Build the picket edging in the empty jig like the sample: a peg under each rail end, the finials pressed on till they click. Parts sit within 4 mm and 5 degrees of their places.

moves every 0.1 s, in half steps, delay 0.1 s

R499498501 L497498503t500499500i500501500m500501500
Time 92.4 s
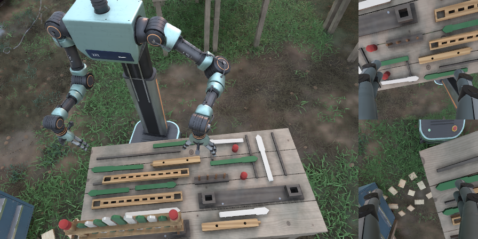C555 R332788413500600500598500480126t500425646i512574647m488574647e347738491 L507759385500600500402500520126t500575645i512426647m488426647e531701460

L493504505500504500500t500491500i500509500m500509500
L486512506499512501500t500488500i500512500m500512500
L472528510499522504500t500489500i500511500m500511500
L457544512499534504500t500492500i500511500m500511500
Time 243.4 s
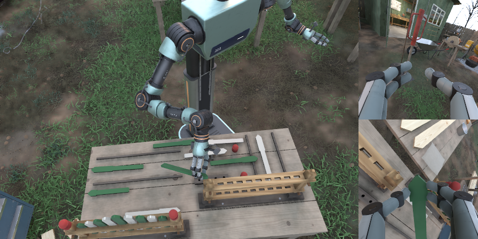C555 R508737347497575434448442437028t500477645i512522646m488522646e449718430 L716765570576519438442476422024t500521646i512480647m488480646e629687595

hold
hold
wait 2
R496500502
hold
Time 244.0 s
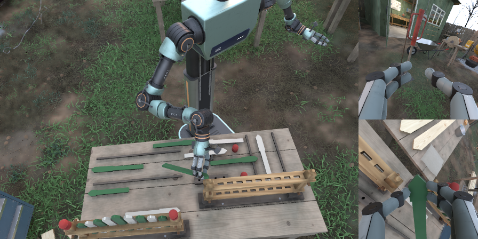C555 R508737346497574433448442437028t500477645i512522646m488522646e449718430 L716765570576519438442476422024t500521646i512480647m488480646e629687595

R497500500
hold
hold
B500501501
B498508508
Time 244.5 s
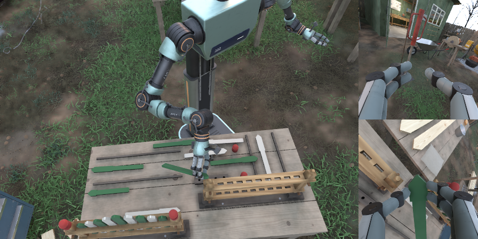C555 R508737346497574433448442437028t500477645i512522646m488522646e449718430 L715765570576519438442476422024t500521646i512480647m488480646e630687596

B494521520
B489536534
B485548544
B482556552
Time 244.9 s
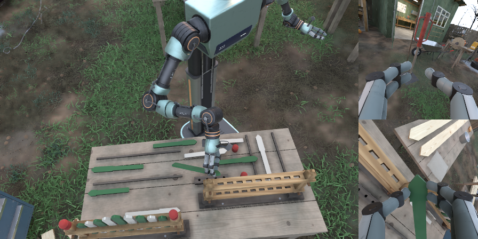C555 R530738354503575434454442433028t500477645i512522646m488522646e464718434 L717764595581519445449476417024t500521646i512480647m488480646e630687614

B481557553
B483552549
B486543541
B491531530
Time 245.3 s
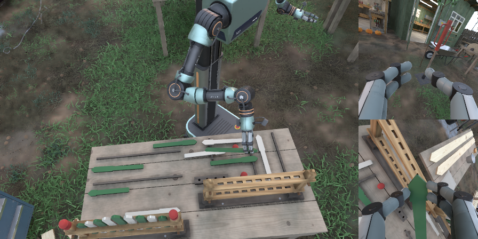C555 R568737378512574434464441427028t500477645i512522646m488522646e490718444 L719766642588519457462475411024t500521646i512480647m488480646e629686646

B495515516
hold
hold
hold
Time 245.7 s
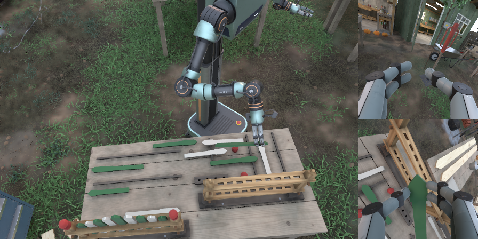C555 R573738380514574435466442426028t500477645i512522646m488522646e494717446 L717764649589519459464476410024t500521646i512480647m488480646e627686652

hold
hold
hold
hold
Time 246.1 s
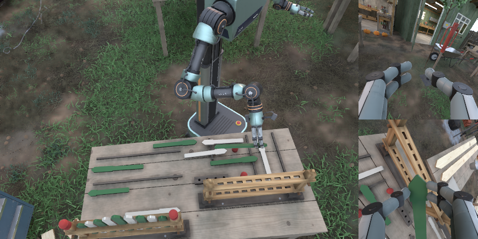C555 R573737380514574435466442426028t500477645i512522646m488522646e494718446 L717765649589519459464476410024t500521646i512480647m488480646e627687652

hold
hold
R497502497 L497498497
R497508500e500510500 L497508500e500510500
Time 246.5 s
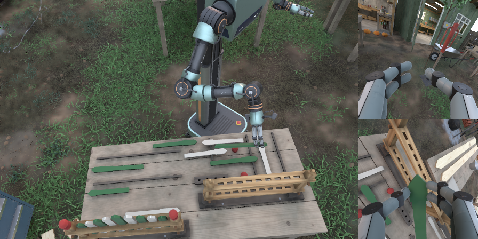C555 R573738380514574435466442426028t500477645i512522646m488522646e495718446 L717765649589519459464476410024t500521646i512480647m488480646e627687652

R499522501e500524500 L499522501e500524500
R499536501e500538500 L500538503e500540500
R499550501e502548504 L500548500e497554497
R499552499e500548506 L499550499e496556496
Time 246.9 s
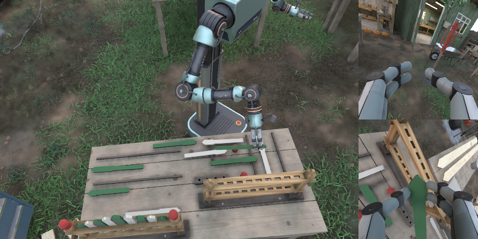C555 R573745380514574435466442426028t500477645i512522646m488522646e495725447 L717772649589519459464476410024t500521646i512480647m488480646e627695651

R499548499e502546504 L499546499e497552497
R497542500e500544500 L497542500e499546499
R497538500e499540499 L499538501e501540501
R497542500e500542500 L499540501e500542500
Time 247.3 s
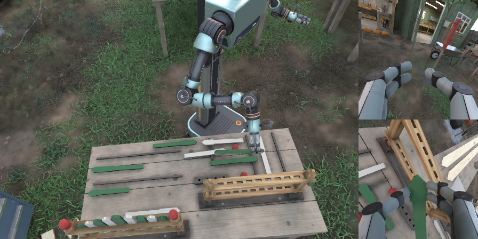C555 R573755380514574435466442426028t500477645i512522646m488522646e495734447 L717782649589519459464476410024t500521646i512480647m488480646e626705651

R499540501e500542500 L497538500e501540501
R499540501e500542500 L497540500e500542500
R499538499e500540497 L499538499e501538501
R499536499e500540497 L499536499e503536503
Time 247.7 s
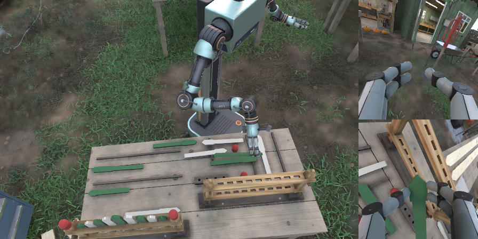C555 R573764380514574435466442426028t500477645i512522646m488522646e495743447 L717791649589519459464476410024t500521646i512480647m488480646e626714651

R499530499e500536492 L499528499e509524505
Re498522493 L500514500e507510504
R497504500i500480492
L497498500
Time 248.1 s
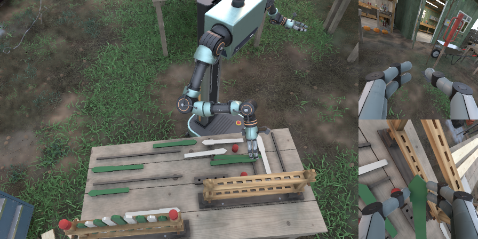C555 R573767380514574435466442426028t500477645i512522646m488522646e494748446 L717795649589519459464476410024t500521646i512480647m488480646e628717652

hold
hold
R508492497497504494500
R521480492492508488500
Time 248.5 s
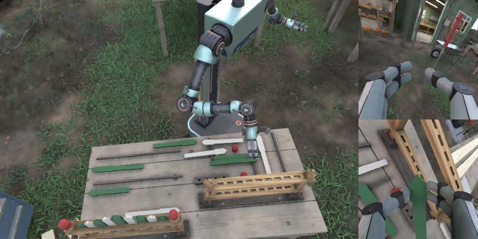C555 R574767380515574434464442427028t500477645i512522646m488522646e495749446 L717795649589519459464476410024t500521646i512480647m488480646e627717652

R535464486486514477500
R547448481480520468500
R561428474472526456500
R568414470468530449500
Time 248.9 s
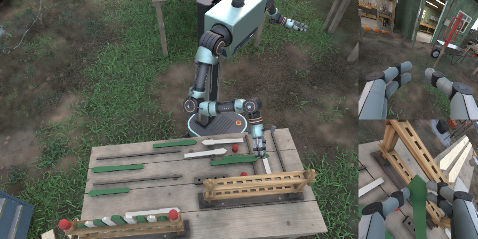C555 R584756376520560423442443441028t500477645i512522646m488522646e508757451 L717795649589519459464476410024t500521646i512480647m488480646e627717652

R569404471466534445500
R569398474465536444500
R566396481465534444500
R565392488465530447500
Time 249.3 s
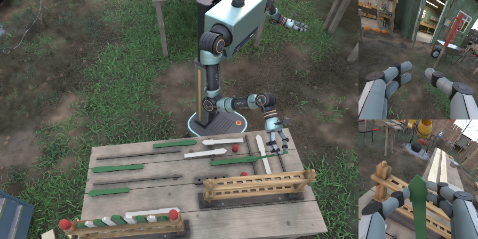C555 R597738370518535408415459468028t500477645i512522646m488522646e529763459 L717795649589519459464476410024t500521646i512480647m488480646e627717652

R561396493466526451500
R554408497470520456500
R547422496474514460500
R538440491480508468500
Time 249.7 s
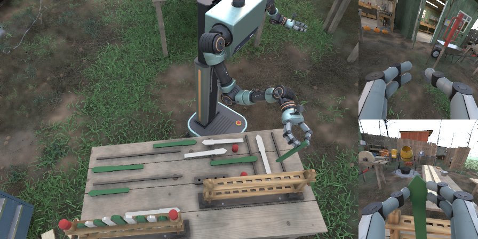C555 R611715369508506401401489491028t500477645i512522646m488522646e559759469 L717795649589519459464476410024t500521646i512480647m488480646e627717652

R522468485486504479500
R509492481492502490500
R501500487
R497500494499500499500
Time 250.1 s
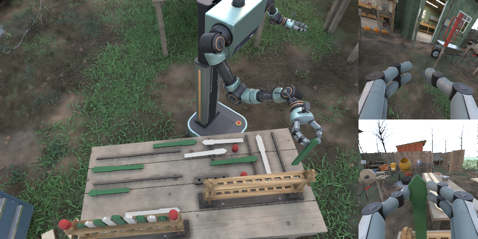C555 R615711365506499400400498494028t500477645i512522646m488522646e562757467 L717795649589519459464476410024t500521646i512480647m488480646e627717652

hold
hold
hold
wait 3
R497496500
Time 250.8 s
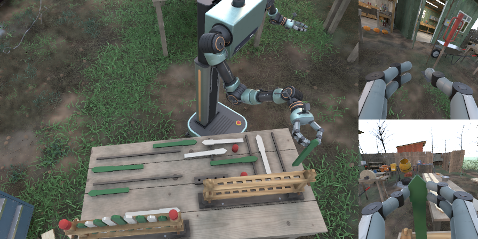C555 R615711365506499400400498494028t500477645i512522646m488522646e562757467 L717795649589519459464476410024t500521646i512480647m488480646e627717652

hold
hold
hold
R497502489
R496504475501502499500
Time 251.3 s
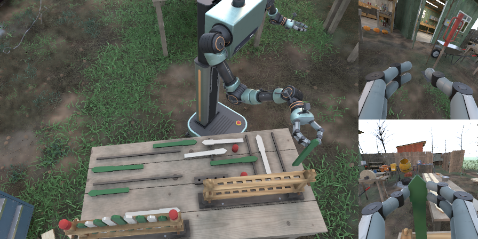C555 R615711365506499400400498494028t500477645i512522646m488522646e562757466 L717795649589519459464476410024t500521646i512480647m488480646e627717652

R495506461501502496500
R495508452501502496500
R496514456
R496518469501500499500
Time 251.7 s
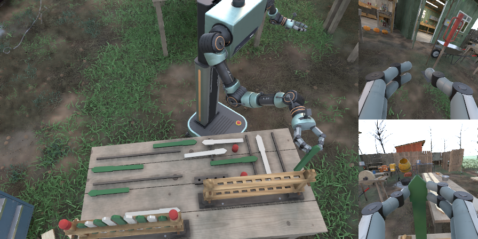C555 R615713357505499400400500495028t500477645i512522646m488522646e560755459 L717795649589519459464476410024t500521646i512480647m488480646e627717652

R496520483
R497520494
R497524500
R496530502
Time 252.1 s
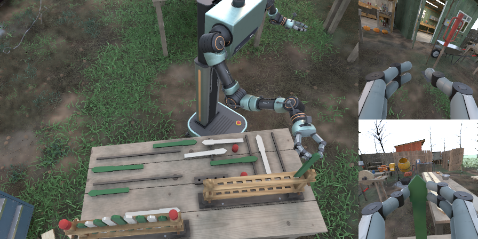C555 R615717354505500400400501495028t500477645i512522646m488522646e559756458 L717795649589519459464476410024t500521646i512480647m488480646e627717652

R497548500
R497562500
R497582500
R497590500
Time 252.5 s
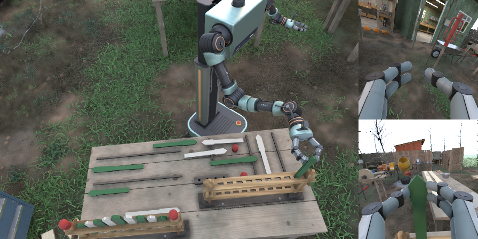C555 R615729354505500400400501495028t500477645i512522646m488522646e555758461 L717795649589519459464476410024t500521646i512480647m488480646e627717652

R497590500
R497578500
R497560500
R497544500
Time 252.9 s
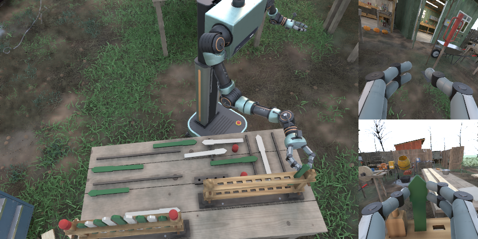C555 R615746354505500400400501495028t500477645i512522646m488522646e553761464 L717795649589519459464476410024t500521646i512480647m488480646e627717652

R497528500
R497522500
R497514500
R497512500
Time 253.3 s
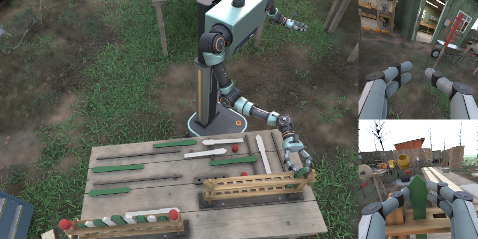C555 R615753354505500400400501495028t500477645i512522646m488522646e552761465 L717795649589519459464476410024t500521646i512480647m488480646e627717652

R497506500
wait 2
Rt500517494i500484495m500488497
Rt500506498i500495498m500496499
Rt500499500i500501500m500501500
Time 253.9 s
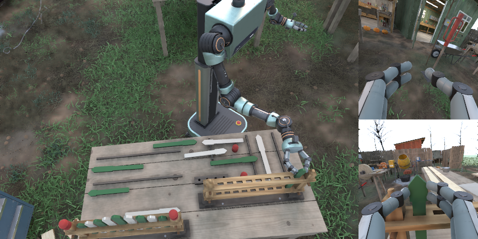C555 R615754354505500400400501495028t500477645i512522646m488523646e552761465 L717795649589519459464476410024t500521646i512480647m488480646e627717652

Rt500498500i500502500m500502500
Rt500497500i500503500m500503500
Ri500502500
hold
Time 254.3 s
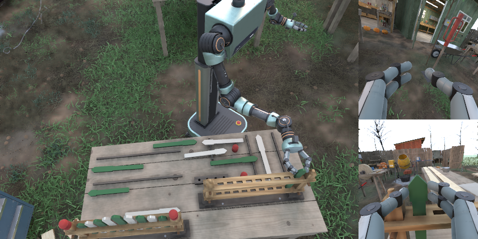C555 R615754354505500400400501495034t500474645i512525646m488525646e552761465 L717795649589519459464476410024t500521646i512480647m488480646e627717652

Ri500501500
Ri500501500
R497498506t500499500m500501500
R496498513
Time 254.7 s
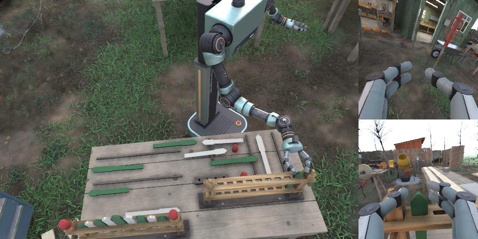C555 R615754354505500400400501495036t500473645i512526646m488526647e552761465 L717795649589519459464476410024t500521646i512480647m488480646e627717652

R495496523
R493496531
R492494541
R485498546501500501500
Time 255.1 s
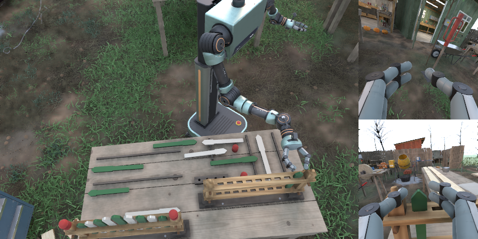C555 R614753360505500400400501495038t500472645i512526646m488527647e551763471 L717795649589519459464476410024t500521646i512480647m488480646e627717652

R461512540505498510500
R432528530509496519500
R407546516514490532500
R396560508519482539500
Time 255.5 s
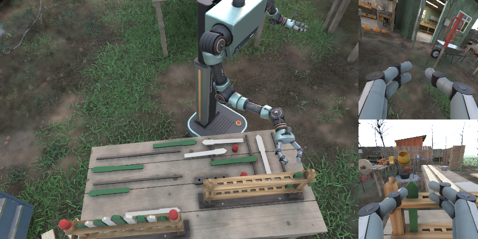C555 R605757367507506400401491492038t500472645i512526646m488527647e538768477 L717795649589519459464476410024t500521646i512480647m488480646e627717652

R401568508522476541500
R413568510523472543500
R426568516526468545500
R436568523529466545500
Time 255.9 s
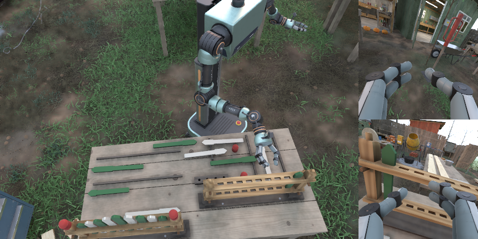C555 R586772370521525405411464471038t500472645i512526646m488527647e507765472 L717795649589519459464476410024t500521646i512480647m488480646e627717652

R441572533532462545500
R444570541533462544500
R442568550537460542500
R441568557540460542500
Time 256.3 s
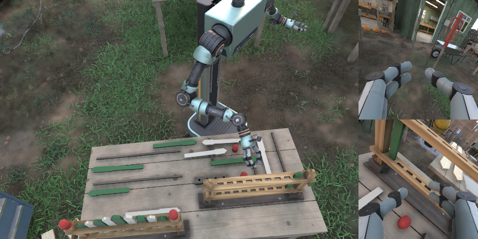C555 R574787378531554422438450440038t500472645i512526646m488527647e484751462 L717795649589519459464476410024t500521646i512480647m488480646e627717652

R438562563543462542500
R434558570545462543500 L500498500
R432548576547462540500
R428542580550464540500
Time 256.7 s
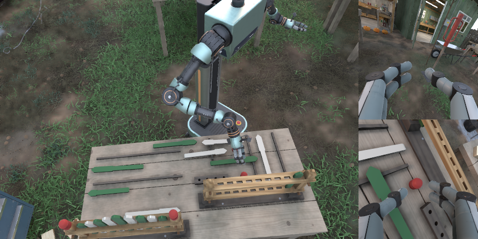C555 R561801392528583451473458413038t500472645i512526646m488527647e472732449 L717795649589519459464476410024t500521646i512480647m488480646e627717652

R429530579550470537500
R434520573547474532500
R443516559541480523500
R456516546533486517500
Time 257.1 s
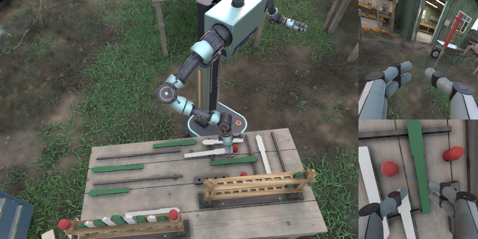C555 R546807409513598487501487401038t500472645i512526646m488527647e470717441 L717795649589519459464476410024t500521646i512480647m488480646e627717652

R474514525520492510500
R488512511
R496508502503500503500
hold
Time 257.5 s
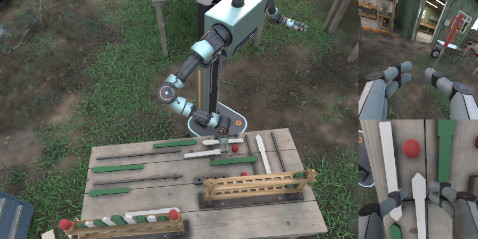C555 R541810414507600500507499400038t500472645i512526646m488527647e470721443 L717795649589519459464476410024t500521646i512480647m488480646e627717652

R500500500
hold
R500500500t500496500i500505500m500504500
R499508499
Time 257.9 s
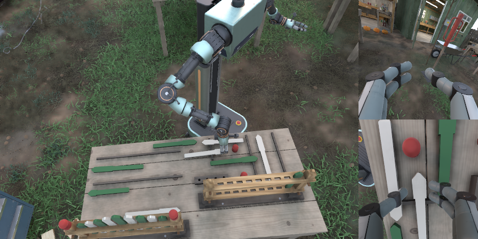C555 R541811414506600500506500400039t500471645i512527646m488528647e470722443 L717795649589519459464476410024t500521646i512480647m488480646e627717652

R497520497501498499500t500496500m500504500
R497536497
R497546497
R499544499499500499500
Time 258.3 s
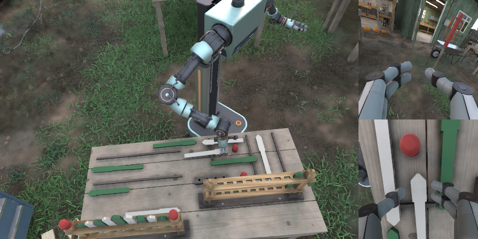C555 R541816414507600501507501400047t500468645i512531646m488531647e471728447 L717795649589519459464476410024t500521646i512480647m488480646e627717652

R497532500
R500520500
R500512500
hold
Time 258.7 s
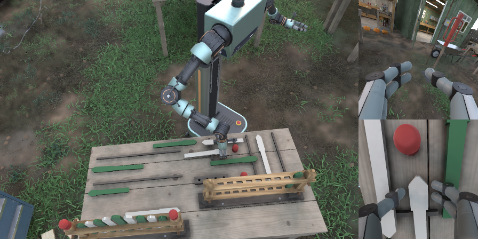C555 R541822414507600501507500400047t500467645i512531646m488531647e473737453 L717795649589519459464476410024t500521646i512480647m488480646e627717652

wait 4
R500500500
hold
hold
R500498500t500504500i500496500m500496500
Rt500512500i500488500m500488500
